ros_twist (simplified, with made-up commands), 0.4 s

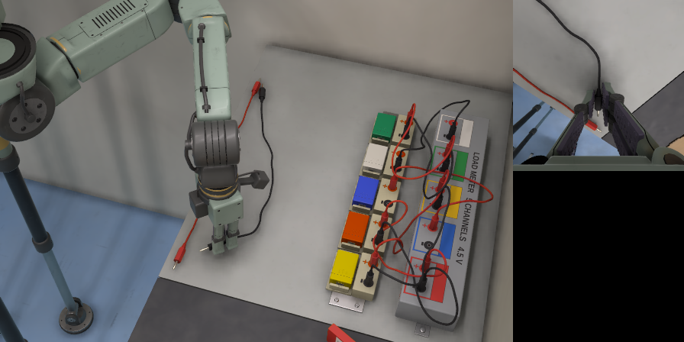R 571 -151 34, 0 -1 -100, 38 -92 1, 12. Base. Camera 621 -873 1084, 1 64 -77, 100 -2 -1

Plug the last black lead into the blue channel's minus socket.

twist: {linear: {x: 0.119, y: 0.000, z: 0.150}, angular: {x: 0.03, y: -0.83, z: -0.10}}
gripper: {position: 0.010}
cmd_vel: {linear: {x: 0.000, y: 0.000}, angular: {z: 0.000}}
